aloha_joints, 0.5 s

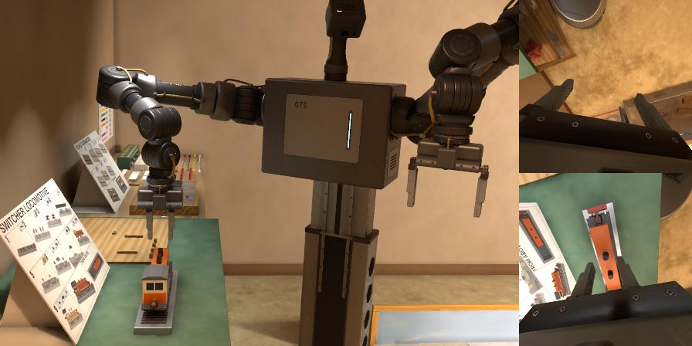R joints 102 48 -115 126 -72 -3 133, 420 -313 156, 0 0 -100, -54 84 0, 40. L joints -30 140 30 120 -58 30 155, 440 366 349, 0 0 -100, 0 100 0, 110. Torso joints 805. Base. Camera 1477 489 605, -88 -44 -21, -45 89 4
[-0.520, 2.442, 0.527, 2.101, -1.007, 0.522, 2.713, 1.00, 1.783, 0.832, -2.012, 2.196, -1.257, -0.050, 2.321, 0.36, 0.805, 0.000, 0.000, 0.000]

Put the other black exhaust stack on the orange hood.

[-0.520, 2.444, 0.528, 2.099, -1.007, 0.523, 2.713, 1.00, 2.057, 0.820, -2.056, 2.244, -1.279, 0.189, 2.367, 0.82, 0.804, 0.000, 0.000, 0.000]
